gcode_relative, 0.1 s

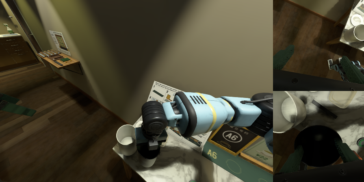R 353 -20 186, 0 0 -100, 25 -97 0, 74. L 343 421 393, 39 -15 -91, -35 -94 1, 110. Base. Camera 165 10 633, 78 9 -62, 12 -99 0

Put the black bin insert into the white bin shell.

T1 G91 G1 X0.9 Y1.3 Z22.0 A0.0 B0.0 C0.0 S88.4
